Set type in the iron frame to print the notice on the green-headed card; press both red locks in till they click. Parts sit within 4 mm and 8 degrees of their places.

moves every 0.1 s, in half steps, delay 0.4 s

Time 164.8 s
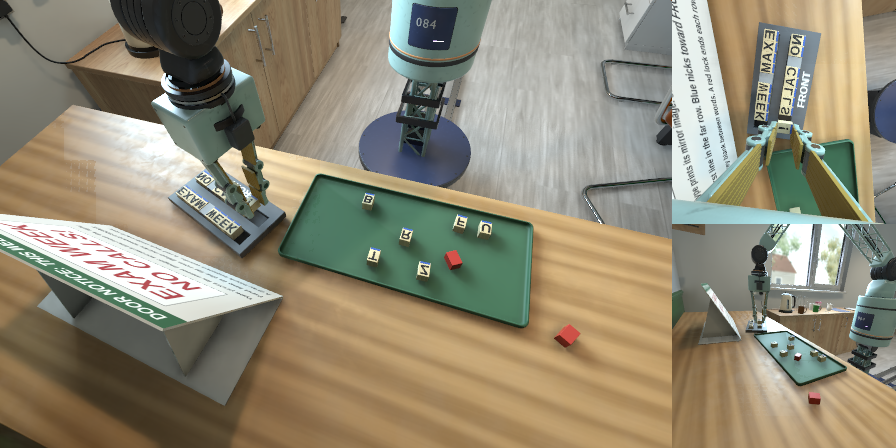C556 R451628353502600499562500579027e493454417

hold
hold
R500506500
R501512498
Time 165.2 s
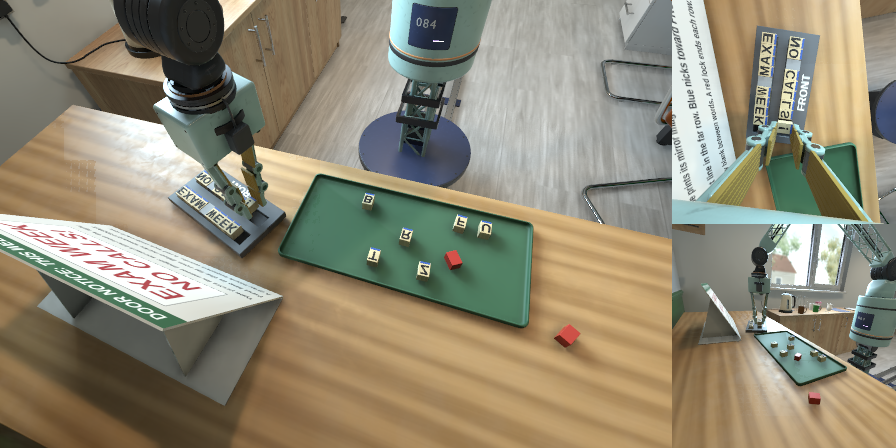C556 R450630353500600501563500578027e493455416

R501518498
R500520500
R500522500
R500520500
R499514502
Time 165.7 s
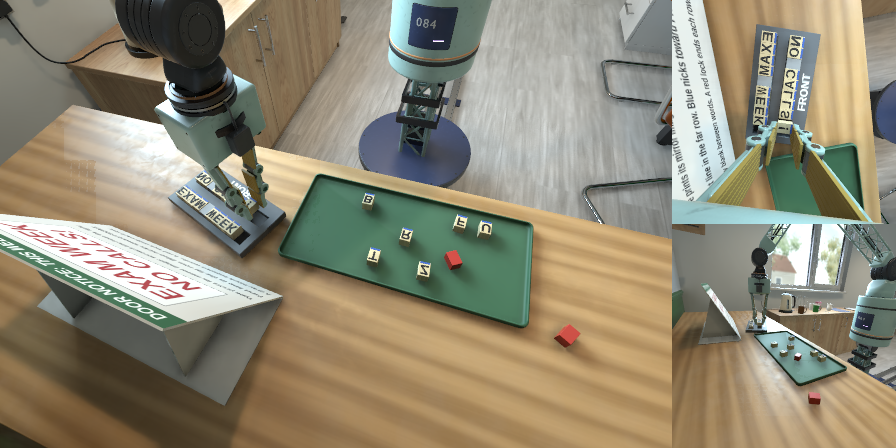C556 R450631353500600501563500578027e492456416

R498510503497500501500
R498506503
R495502504
hold
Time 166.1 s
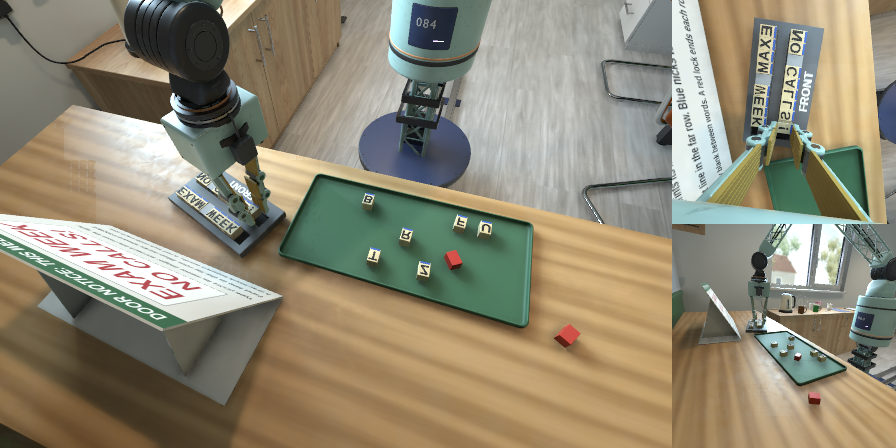C556 R450635353500600501563499578027e491459414

hold
hold
R500500500502500501511
hold
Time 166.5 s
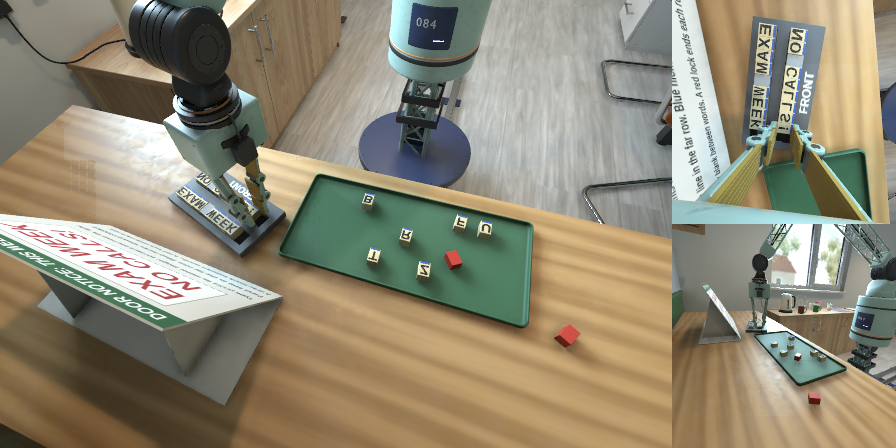C556 R449637353500600499563501578027e490459414

hold
hold
R500496500
R500490500
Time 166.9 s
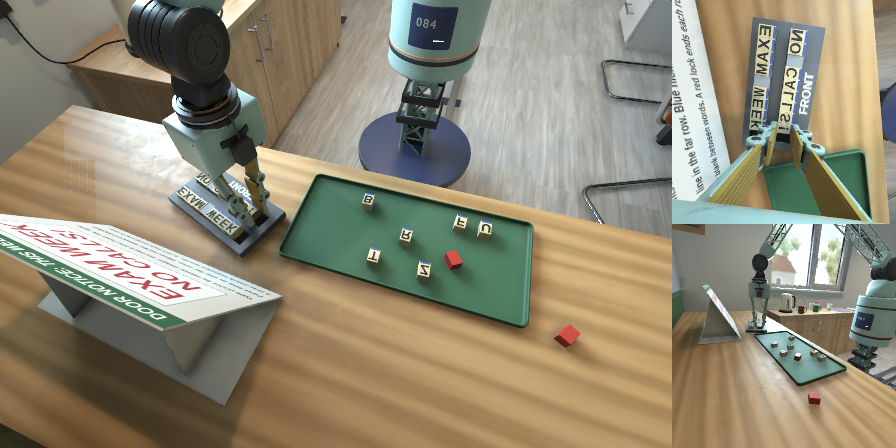C556 R449637353500600500563500578028e490459414

R503480499500498500500
R509470497
R529466493500494500500
R553468486501486498500
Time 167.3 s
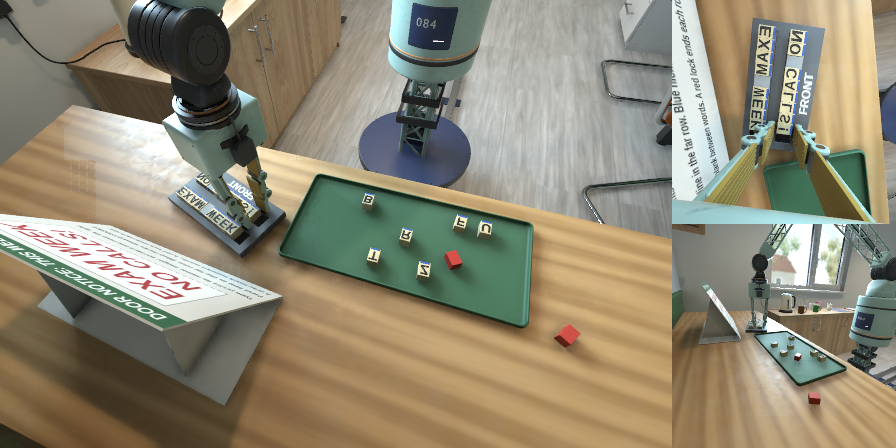C556 R449636354500600500563500578038e491459414

R582476476501478498506
R604486469500472500500
R617494466500468500500
R621498464501468498500
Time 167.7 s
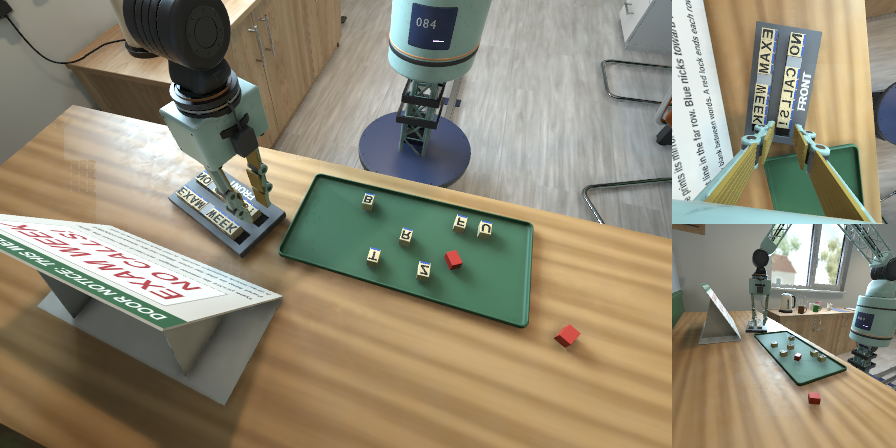C556 R452631353500600500561501579038e494455416

R623502465501468498500
R624502464501468498500
R623498465501466498500
R621500464501466496500
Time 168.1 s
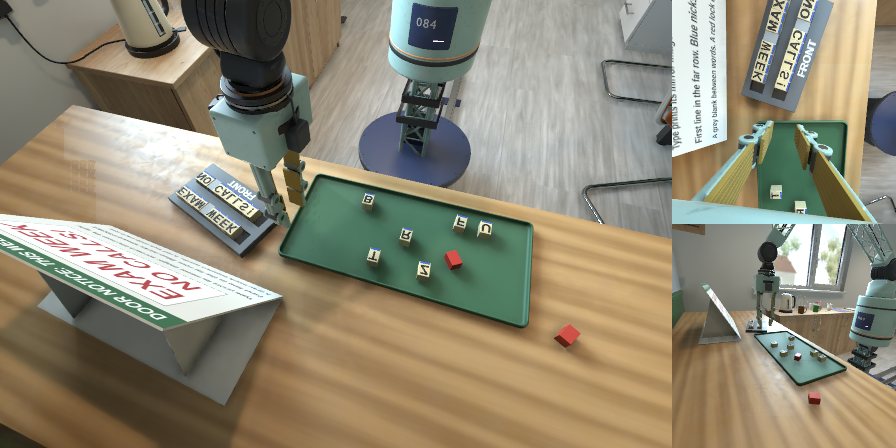C556 R473627347499600499544501590044e507449412

R621500464501468496500
R622502463499468497500
R624504464499468497500
R620506466499468497500
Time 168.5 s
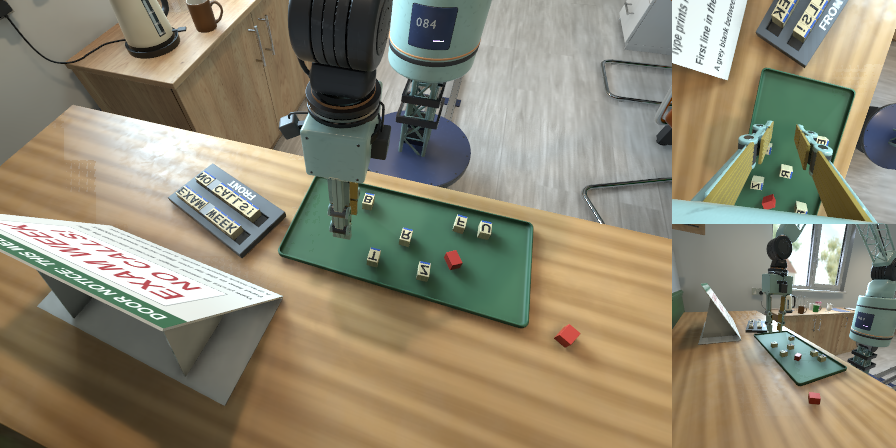C556 R500627340498600500520500598044e525447406

R606508469499472497500
R589510473499478497500
R561512481499484494500
R533512491499490494500
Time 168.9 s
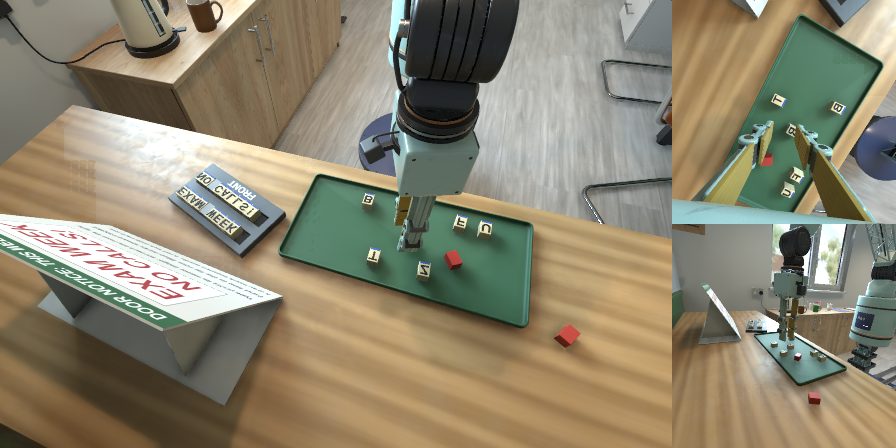C556 R526627332498600500496500600044e542448400

R512510496
R503508499
R498506499
hold
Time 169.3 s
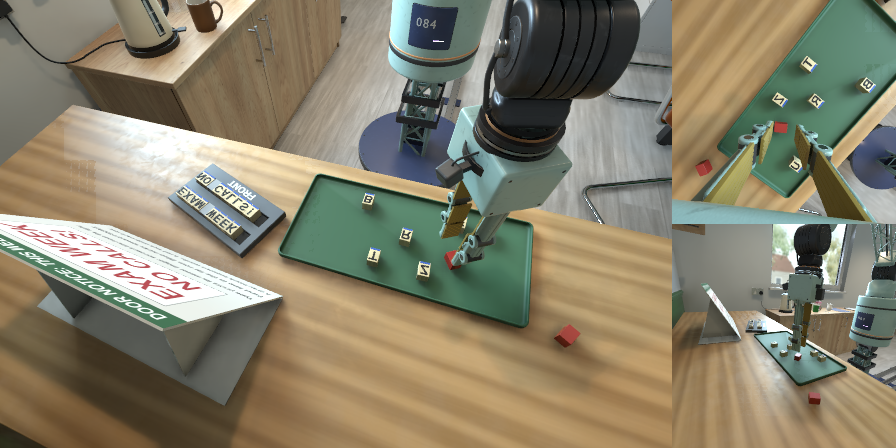C556 R546629327498600501478499598044e555450397

R498502499
hold
hold
hold
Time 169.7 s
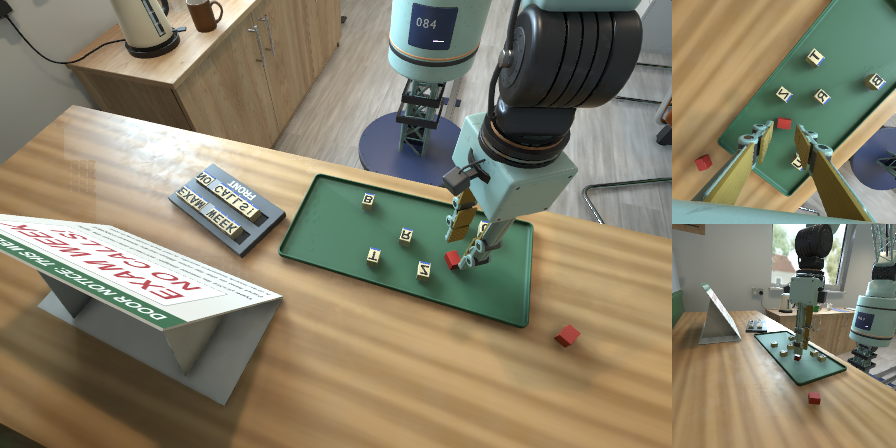C556 R548631327500600500477500597044e555452396

R502508501
R502516501
R500524500
R499526502
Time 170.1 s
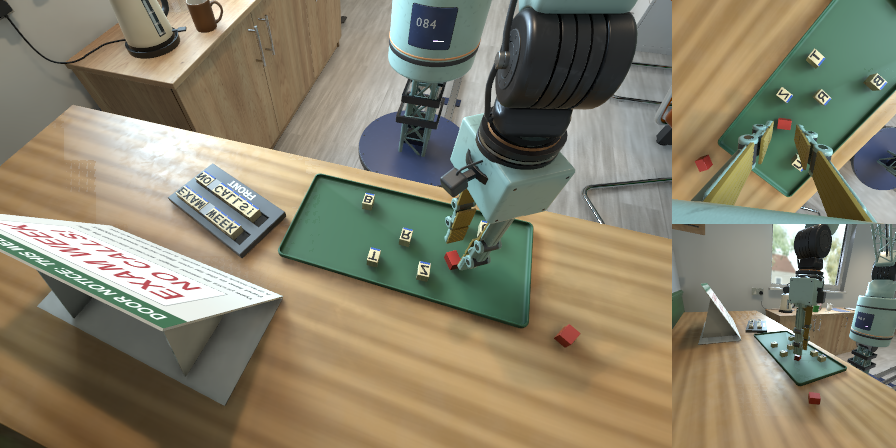C556 R547632326500600500477500597044e555452396

R500522500
R500514500
R500506500
hold
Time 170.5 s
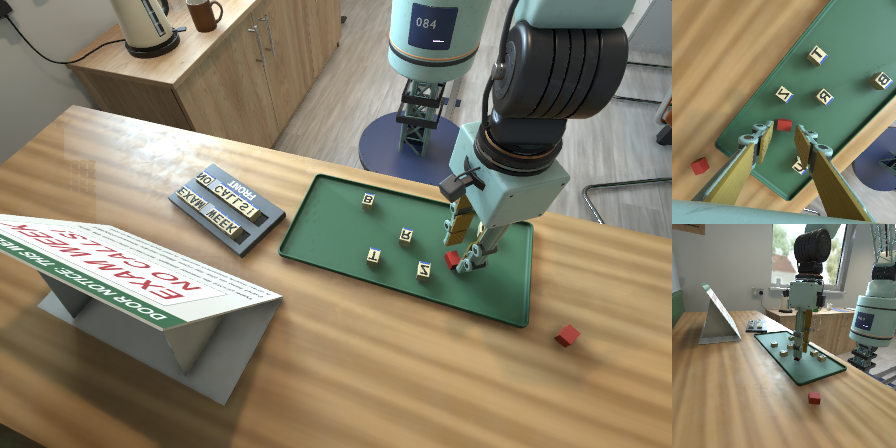C556 R548635327500600500477500597044e555454394

hold
R500500500500498500473
hold
hold
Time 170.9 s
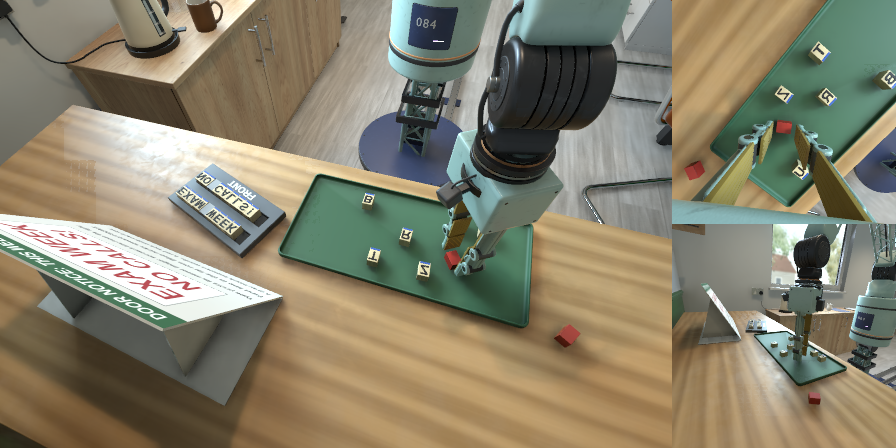C556 R548638327500600500477500597044e554456393

hold
hold
hold
hold
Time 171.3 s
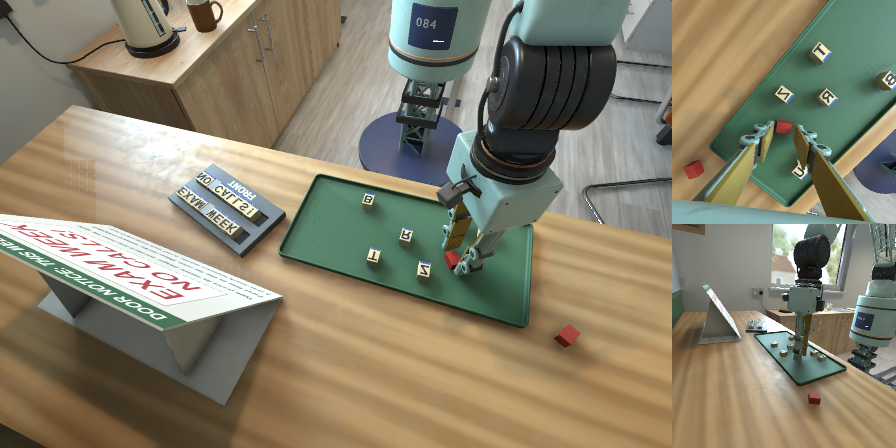C556 R548638327500600500476500597035e554456393

hold
R500490500
R500480500
R500468500
R494462501500502500500
R476458503502508501500
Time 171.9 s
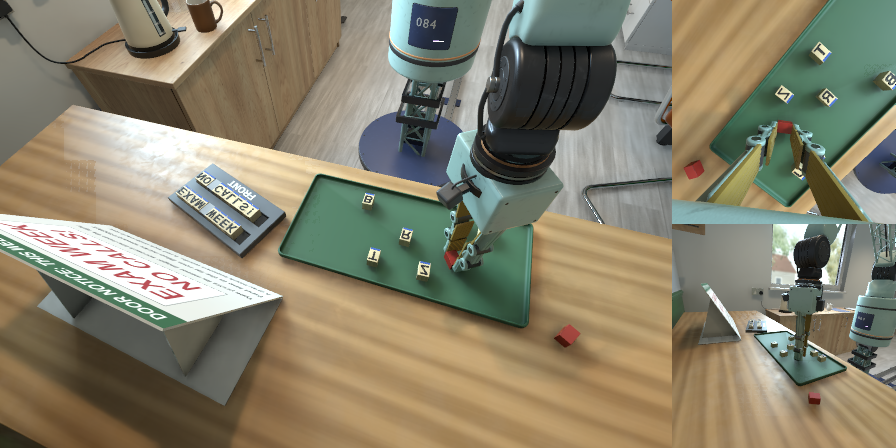C556 R548638327500600500476500597027e554456393

R454460507502512501500
R422470512501520498500
R393482514501528498500
R375492516500532500500
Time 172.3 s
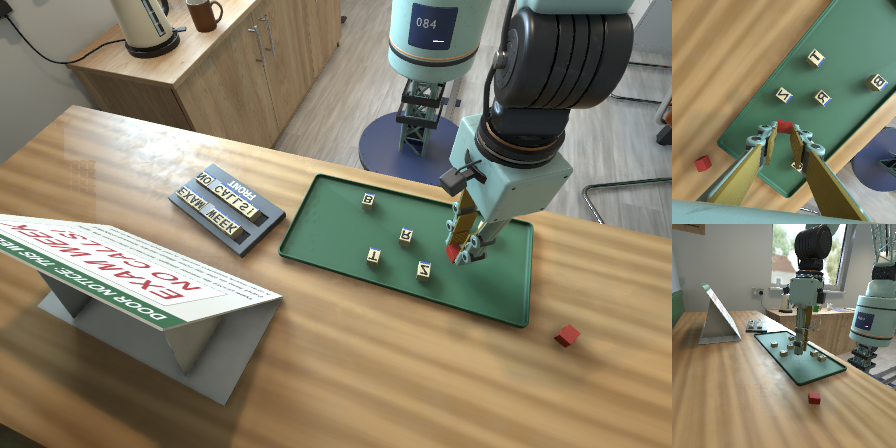C556 R547631327500600499477501597027e555452396

R368498519502532501500
R368500519501534503500
R368502519501534503500
R368502519499534504500
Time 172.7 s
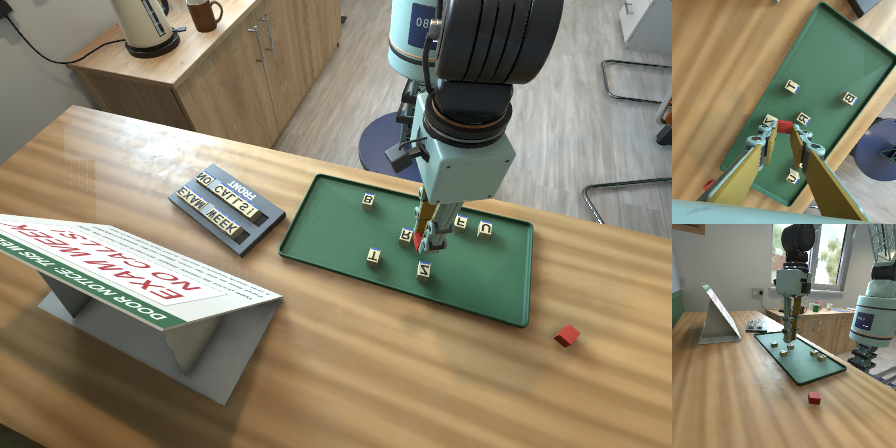C556 R528625329501600500495500600027e544448400

R367502518499534504500
R367502518501534503500
R367500518501534503500
R368504519499534504500
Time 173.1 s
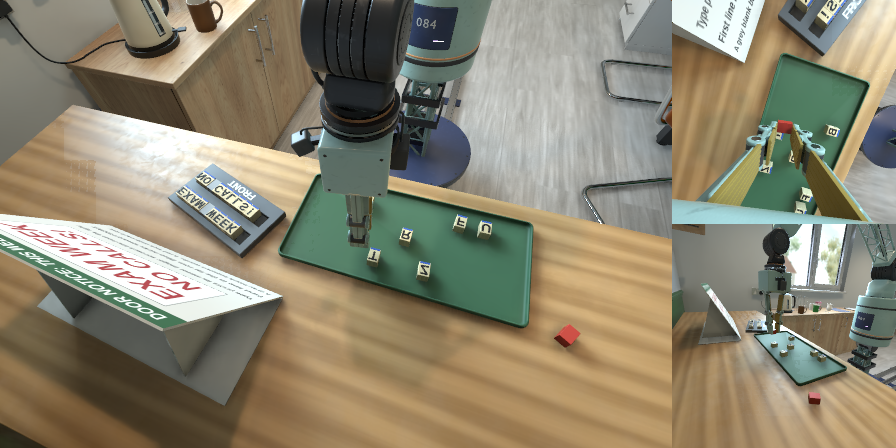C556 R499625333502600500520499598027e526450403

R373508520499532504500
R388510515499528504500
R409512513499524504500
R442514507499516504500
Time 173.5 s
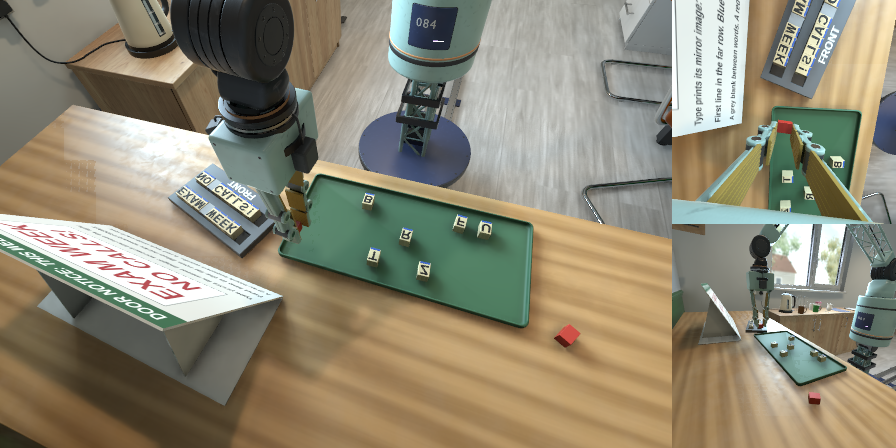C556 R471625336502600501544499590027e508454408

R469512503499508504500
R491510499
R498508499
hold
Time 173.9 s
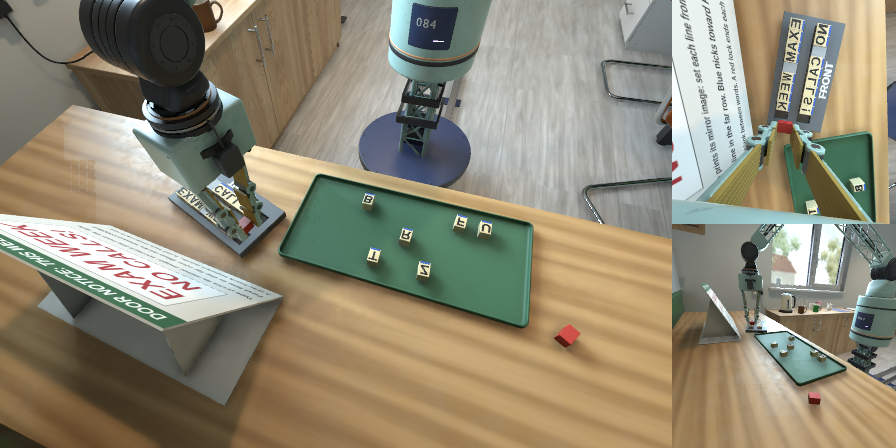C556 R448627340502600500561498579027e494461411

hold
R503500499
hold
R500502500
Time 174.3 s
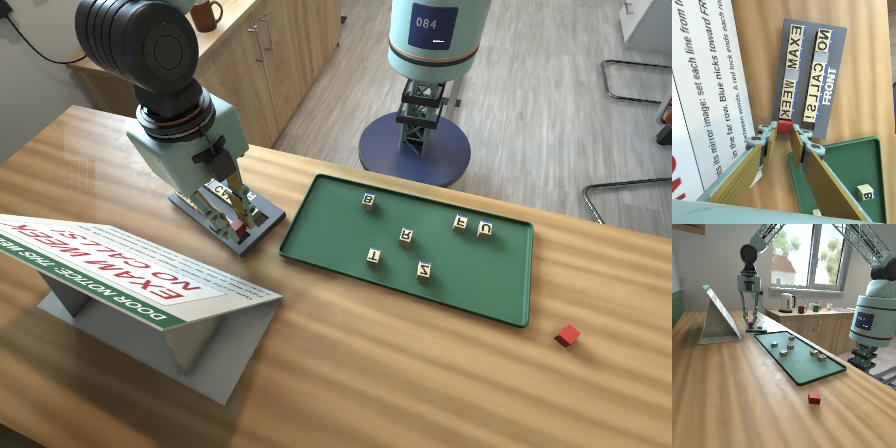C556 R446629340500600500563500578027e492463411

hold
hold
R500504500
R503510499
R502518501
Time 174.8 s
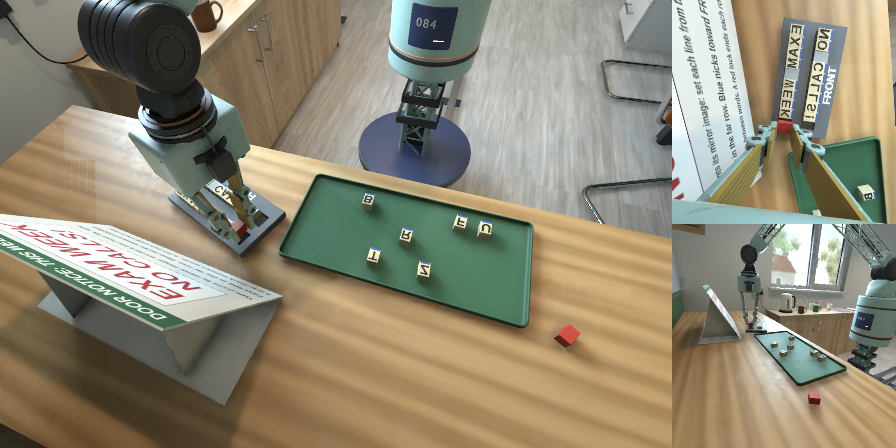C556 R446629340500600500563500578027e492463411

R500520500
R497518501
R497514501
R499512502
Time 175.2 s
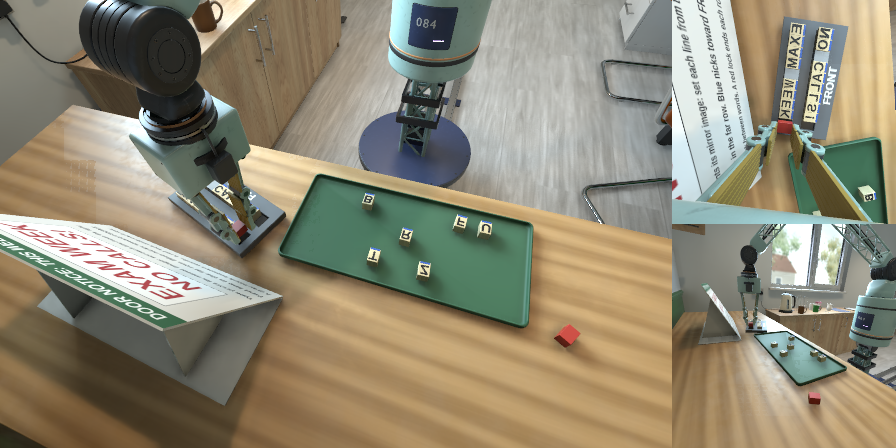C556 R446631340500600500563500578027e492464410

R500512500
R500512500
R500514500
R500514500
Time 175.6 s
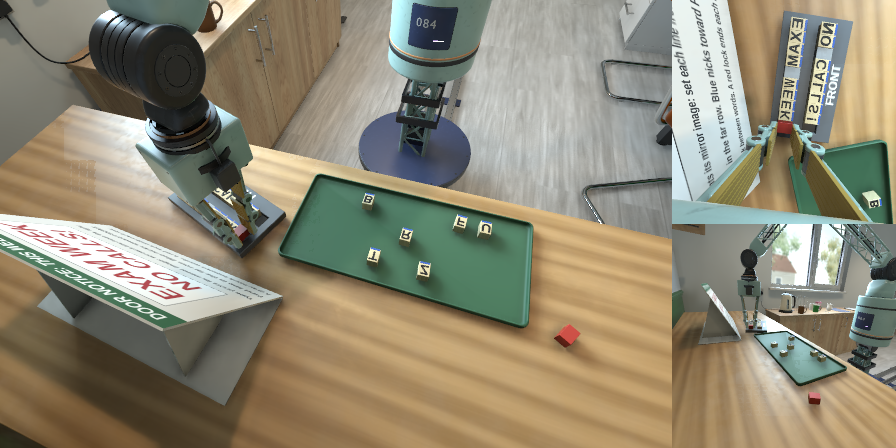C556 R446634340500600500563500578027e491466409

R500520500
R502520501
hold
hold
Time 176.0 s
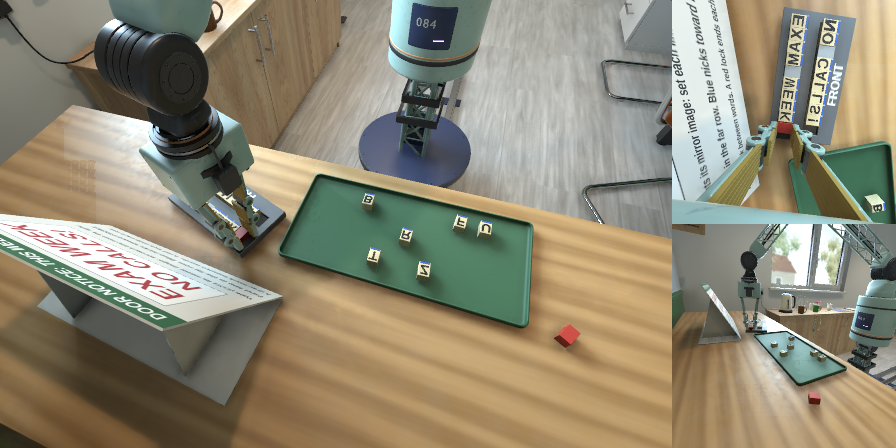C556 R446636340500600500563500578027e490468409

R500512500
R500504500
R500500500
R500498500
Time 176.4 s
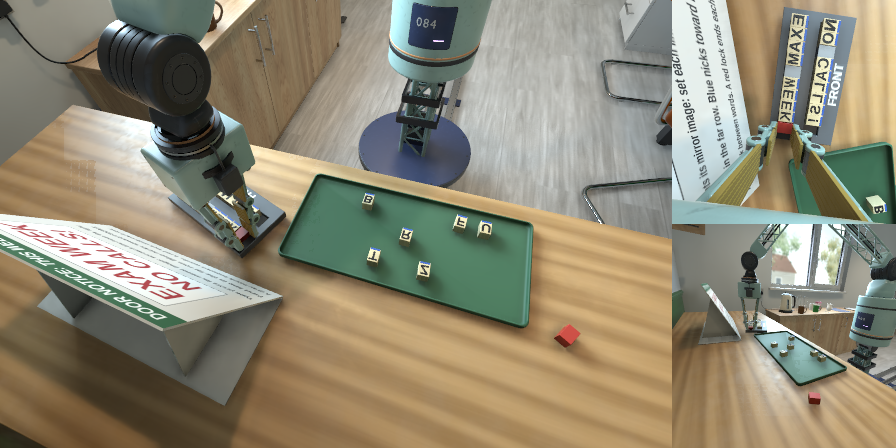C556 R446637340500600500563500578027e491468409

hold
hold
R500500500
R500504500
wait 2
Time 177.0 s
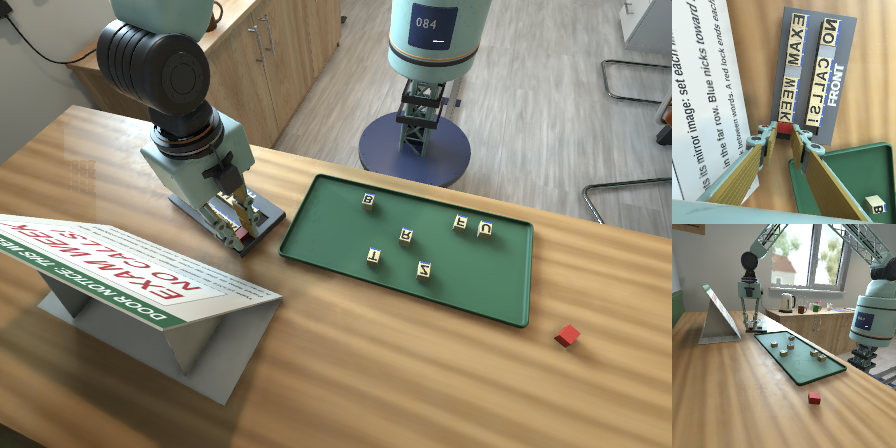C556 R446637340500600500563500578027e491467409

R500504500500500500511
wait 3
R500498500
R500488500
R503478499
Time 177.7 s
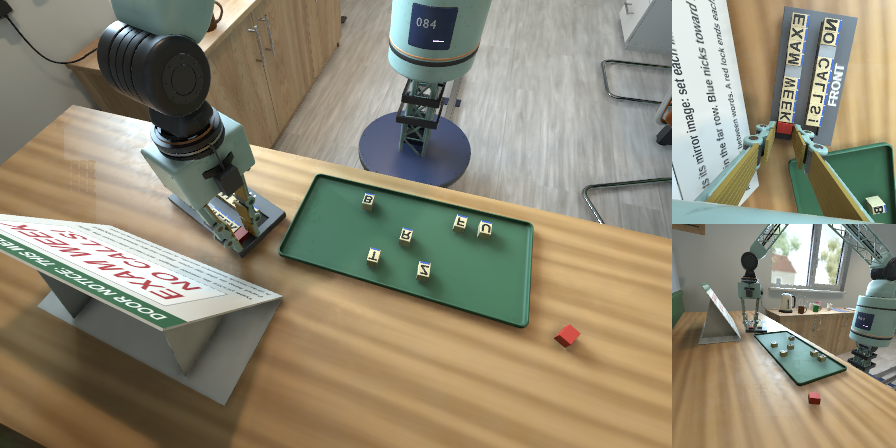C556 R446637340500600500562500578037e491468409

R509470497
R528470490500502500500
R555470480
R582478469500504500506
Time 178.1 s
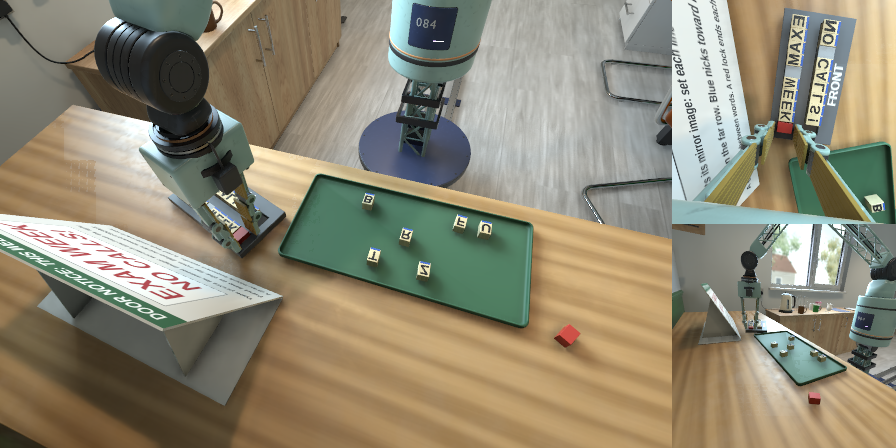C556 R446635340500600500563500578038e491467409

R605490460503506499500
R618498455503506499500
R624498454501506498500
R624498454499506497500
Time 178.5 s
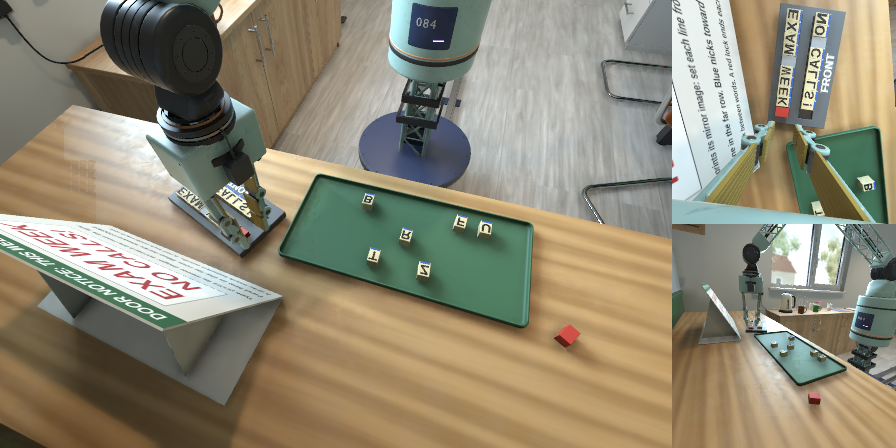C556 R454629337500600499564501577038e496461409

R624500454499506497500
R624502454499506497500
R624502454499506497500
R624500454499506497500
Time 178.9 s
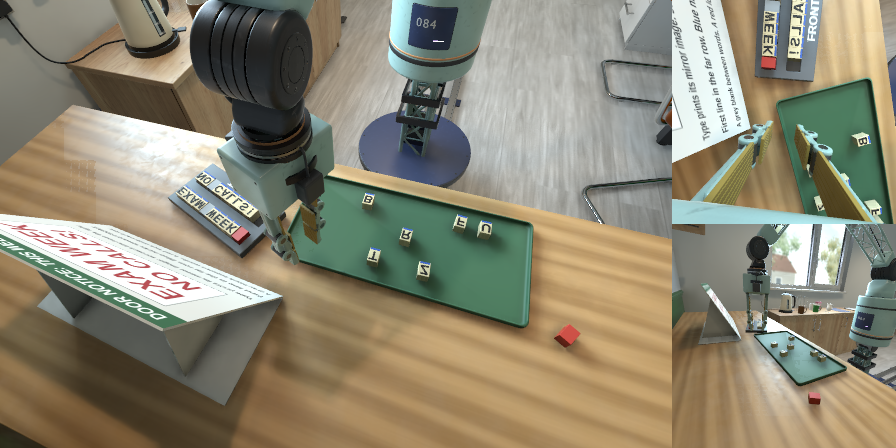C556 R480628328499600500567500574044e511459403

R624500454499506497500
R621500454498506499500
R622500453498506499500
R624500454499504497500
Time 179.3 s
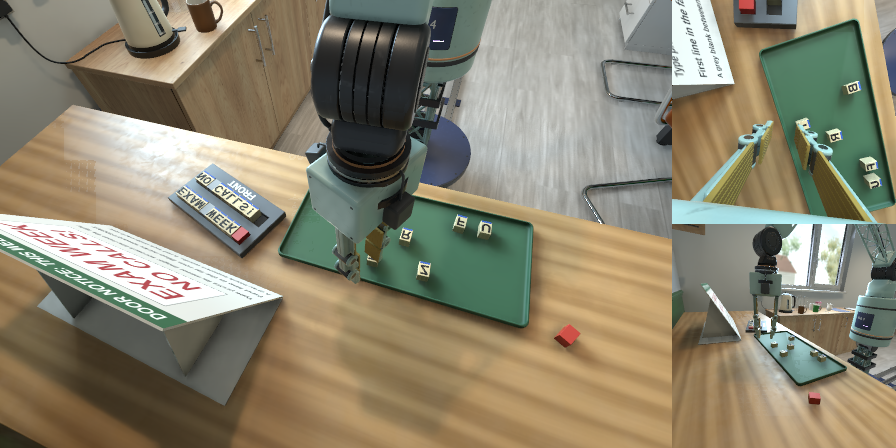C556 R507628318499600500571500571044e528458397

R624500454499504497500
R624502454498506496500
R624504454498506496500
R621504454499506497500
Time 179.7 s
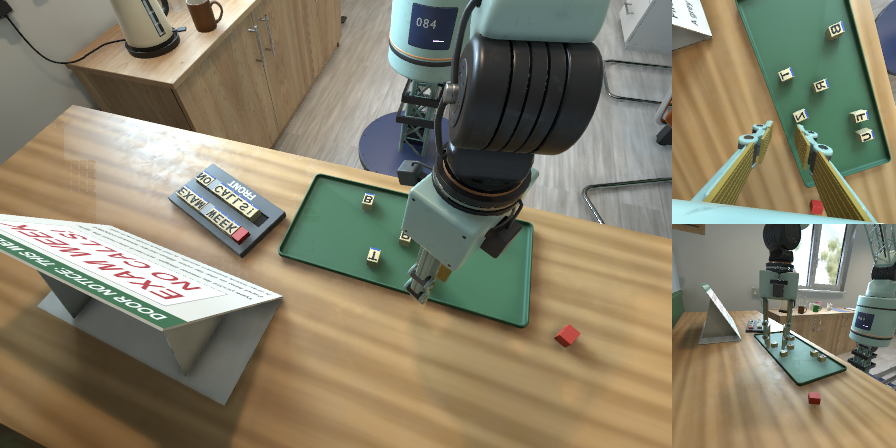C556 R534628308499600501574501567044e545460392

R621506454498506499500
R611510458497506498500
R594510465497504498500
R566510475
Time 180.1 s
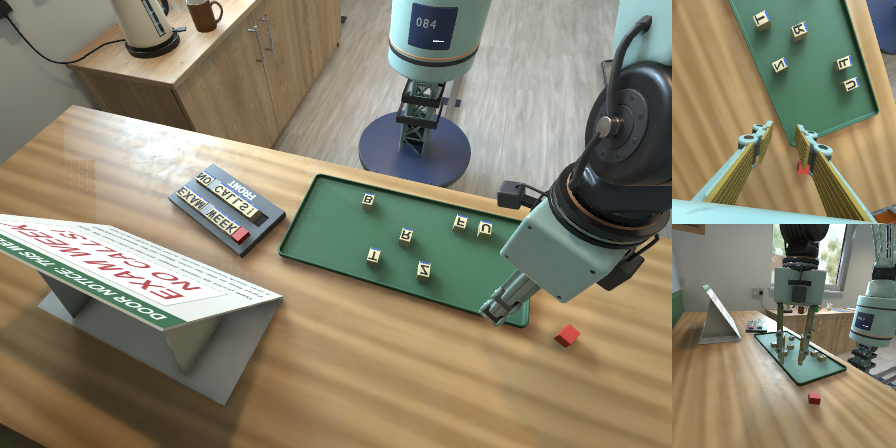C556 R560628299499600501577500564044e562465387

R537512484498502496500
R515510493
R503508499
R499508502
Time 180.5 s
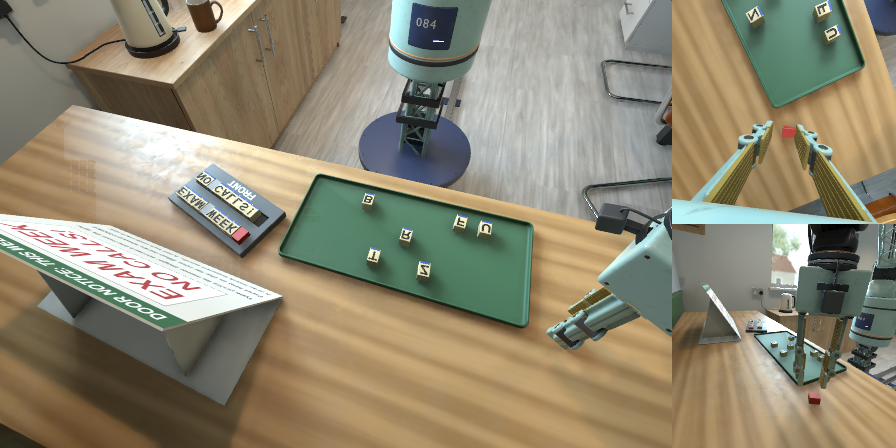C556 R583630291498600501579501561044e577472383

hold
R498502499
hold
hold
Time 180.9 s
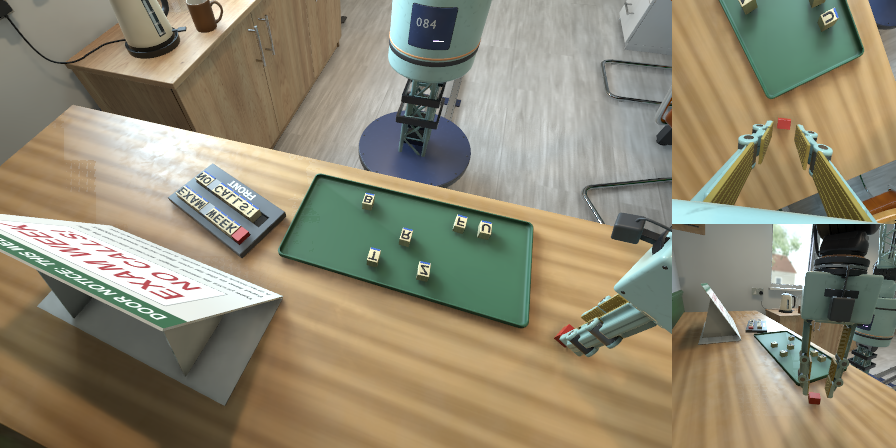C556 R586632290500600501580500560044e580475382

hold
R500508500500498500500
R500516500500496500500
R501524498
R501526498
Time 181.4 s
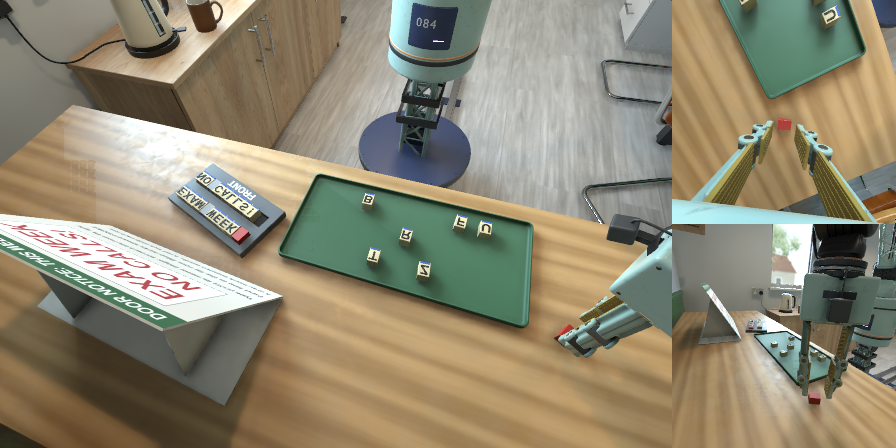C556 R586633289500600500580500560044e579475382

R500522500
R500514500
hold
R500502500
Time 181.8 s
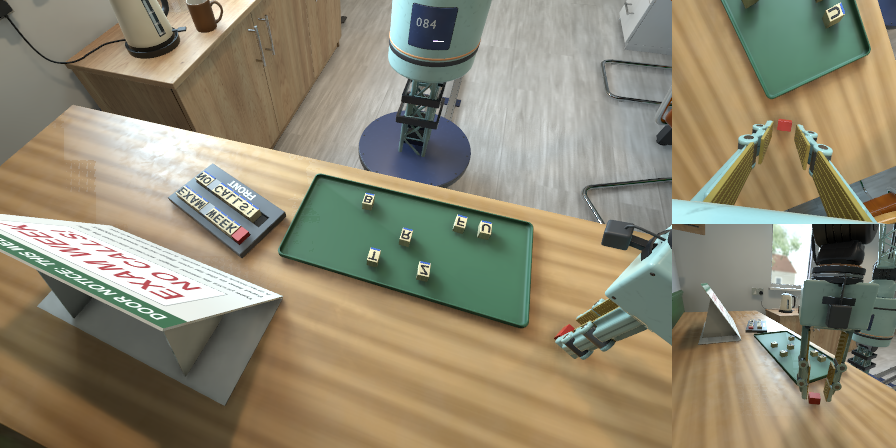C556 R586636289500600500579500562044e579478381

R500500500500498500473
R500500500
hold
hold
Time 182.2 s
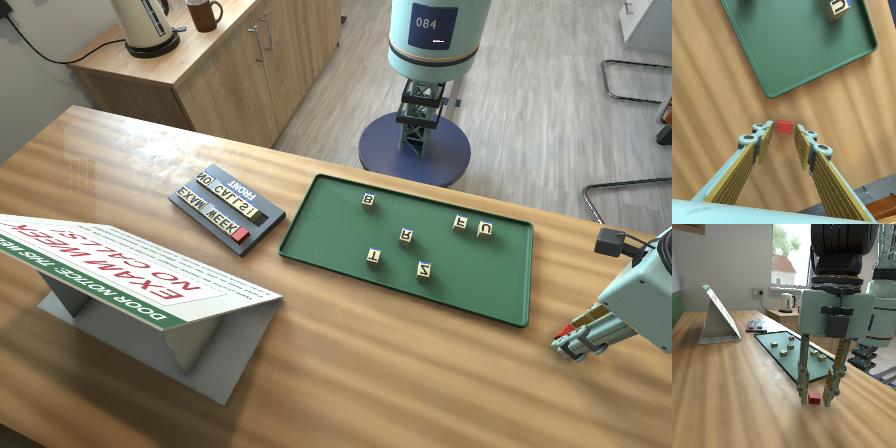C556 R586639289500600500579500562044e580480380

hold
hold
hold
hold
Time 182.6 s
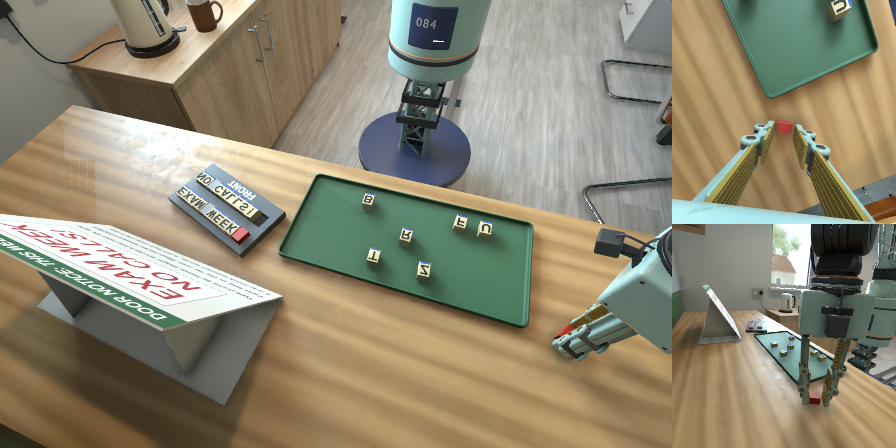C556 R586639289500600500578500562032e580480380

R500492500
R500482500
R500470500
R499462502
R488456507
R474458514
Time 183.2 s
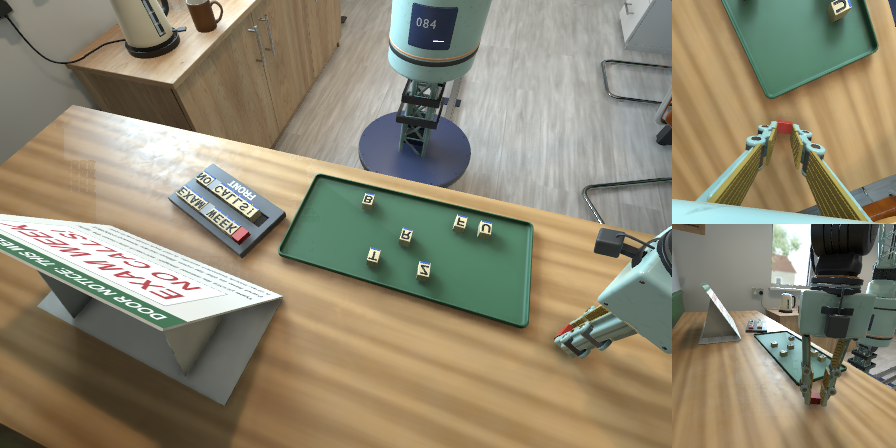C556 R586639289500600500578500562027e580479380

R447466524500498500500
R422472536502496501500
R401484546503496499500
R392494552503494499500
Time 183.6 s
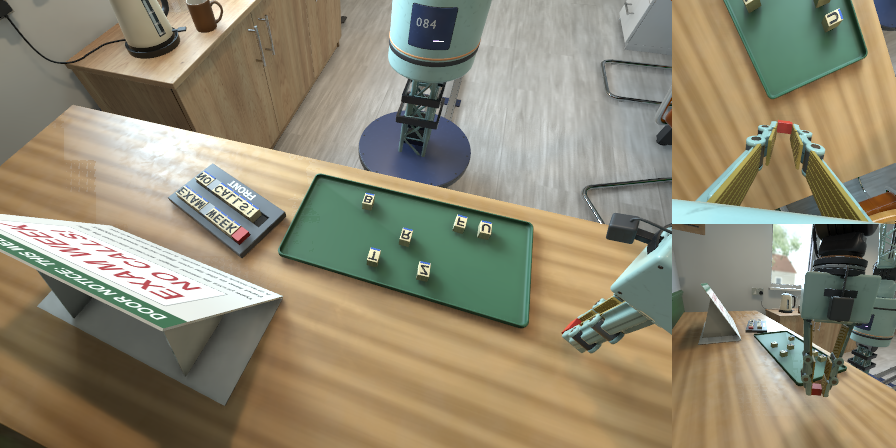C556 R585631290500600500578500562027e579474383

R386500553503494499500
R385500555503496502500
R385500555503496502500
R385500555503494502500
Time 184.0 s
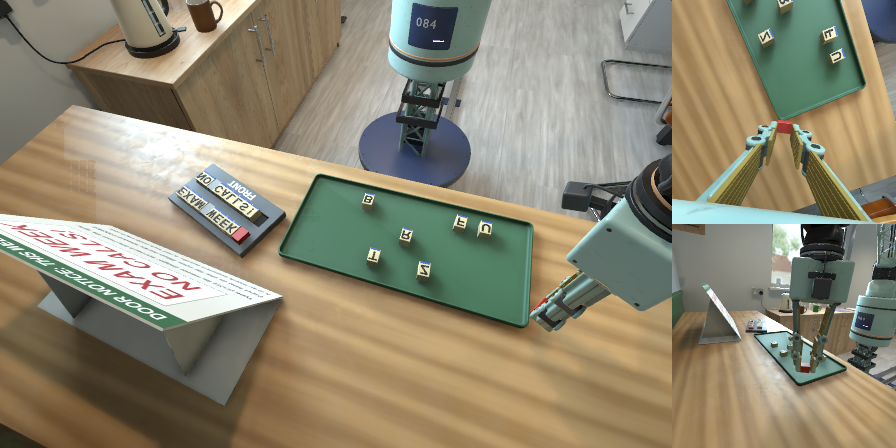C556 R570625297500600499577501564027e569464387

R385500555503494502500
R386500553502494501500
R386498553501494503500
R387500556502496504500
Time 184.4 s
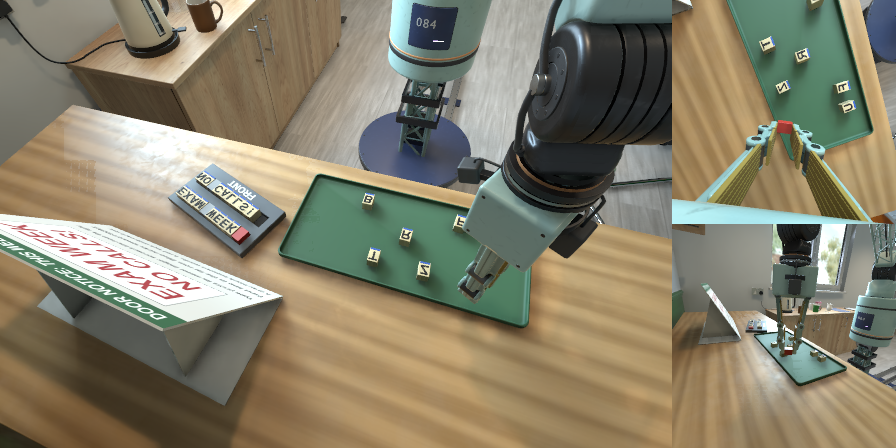C556 R545625308501600499574500567027e553457392

R387500556502496504500
R385500555503494502500
R386498553502494501500
R386502553502494501500
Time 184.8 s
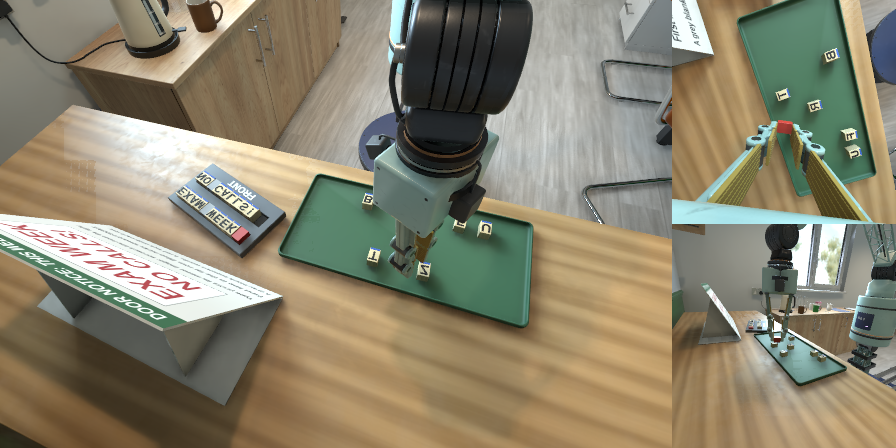C556 R520625320501600499571500571027e537453398

R385502555
R386504553502496504500
R389506552502494504500
R395508551501494503500
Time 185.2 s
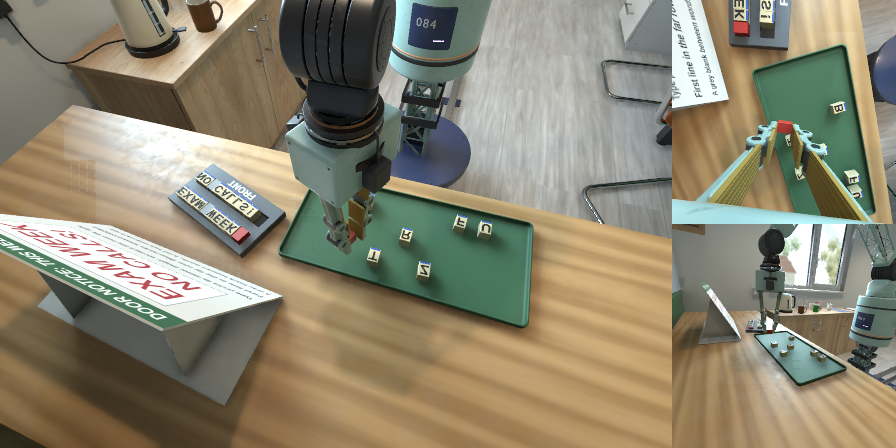C556 R495625331501600500568499573027e521451404

R409510544501496503500
R431510533
R460510519502498504500
R480510508
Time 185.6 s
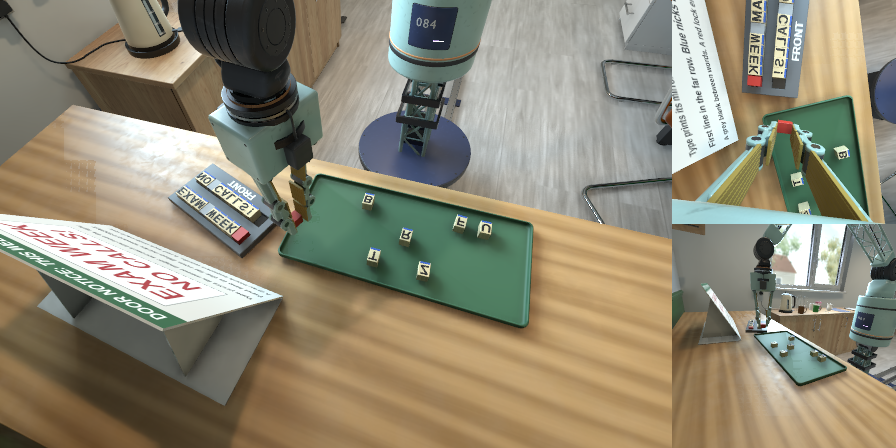C556 R470626342501600500565499576027e506452411

R494510501
R500508500
hold
R501500498
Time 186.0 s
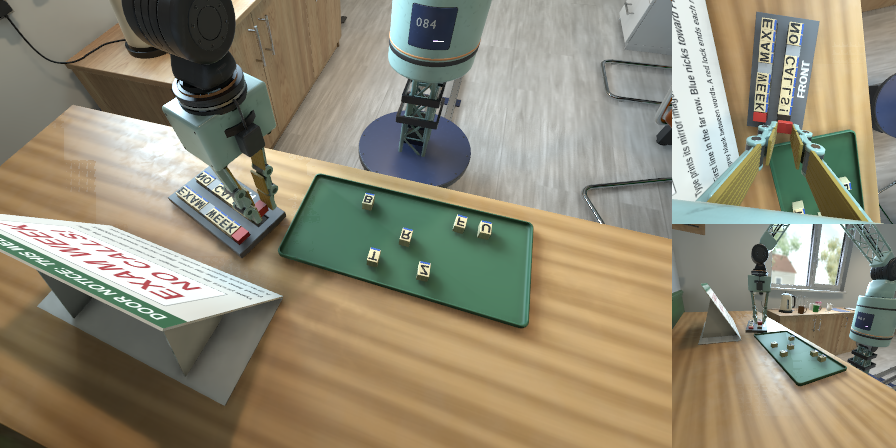C556 R455628350501600500563499578027e495454415

hold
hold
hold
R500506500
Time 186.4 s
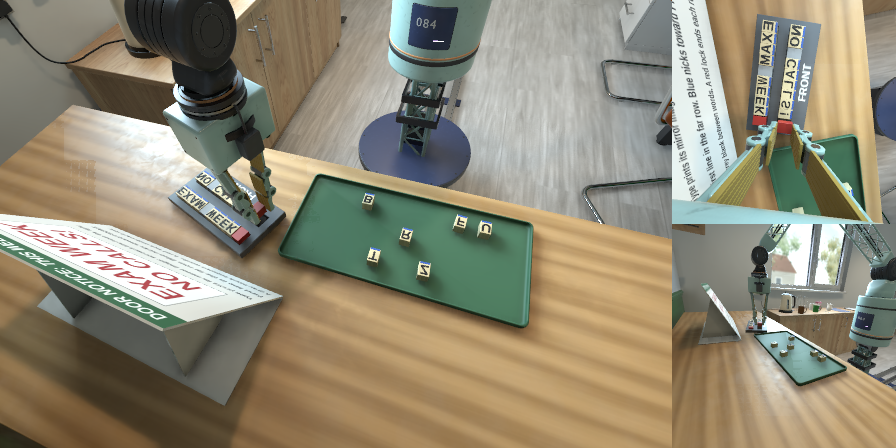C556 R454629350500600501563500578027e495455414

R500512500
R498518499
R498520499
R499518502
R499514502497500501500
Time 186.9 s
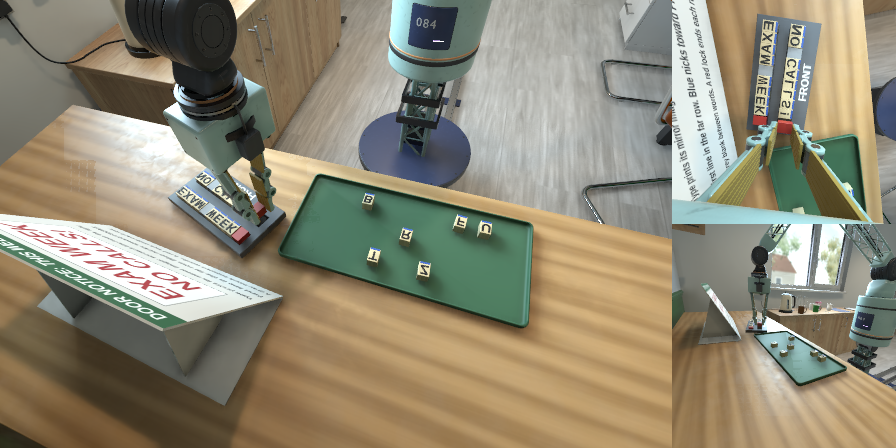C556 R454630350500600501563500578027e495455414

R499510502
R500512500
R500514500
R500514500
